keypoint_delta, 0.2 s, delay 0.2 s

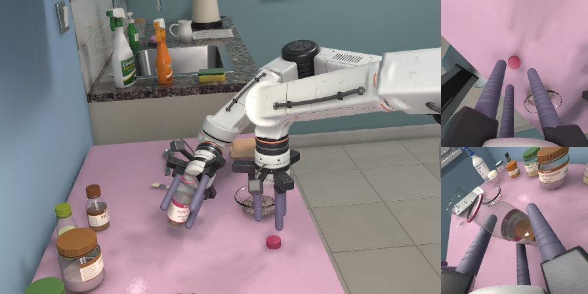R -111 534 878, -32 35 -88, -92 -34 21, 63. L 78 546 860, 0 100 0, -97 0 23, 46. Camera 615, -2 40 91, 100 6 0

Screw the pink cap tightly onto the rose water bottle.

R500500500493497502508502498 L500500500
